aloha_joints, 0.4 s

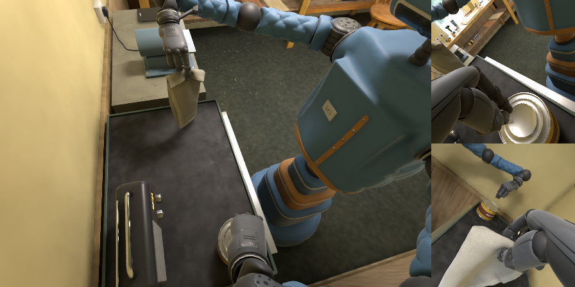R joints 93 34 -60 49 121 -95 -66, 594 -234 241, 0 27 -96, 1 96 27, 0, tips 17 49 121, 26 69 124, 6 45 63, -14 43 56. L joints 90 40 -70 65 117 -100 -79, 538 261 157, 0 1 -100, 34 94 1, 0, tips 13 -41 121, 24 -50 125, 6 -44 69, -13 -41 61. Torso joints 406. Camera 644 303 670, -17 -51 -84, -97 25 4
[1.568, 0.702, -1.216, 1.134, 2.039, -1.750, -1.374, 0.00, 0.013, -0.041, 0.121, 0.024, -0.050, 0.125, 0.006, -0.044, 0.069, -0.013, -0.041, 0.061, 1.625, 0.601, -1.049, 0.862, 2.106, -1.652, -1.156, 0.00, 0.017, 0.049, 0.121, 0.026, 0.069, 0.124, 0.006, 0.045, 0.063, -0.014, 0.043, 0.056, 0.406]

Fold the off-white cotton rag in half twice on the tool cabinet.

[1.568, 0.702, -1.216, 1.134, 2.039, -1.750, -1.374, 0.00, 0.014, -0.043, 0.121, 0.024, -0.049, 0.124, 0.006, -0.044, 0.070, -0.013, -0.041, 0.062, 1.626, 0.600, -1.049, 0.862, 2.107, -1.653, -1.157, 0.00, 0.019, 0.060, 0.116, 0.024, 0.054, 0.120, 0.006, 0.045, 0.063, -0.013, 0.043, 0.056, 0.406]
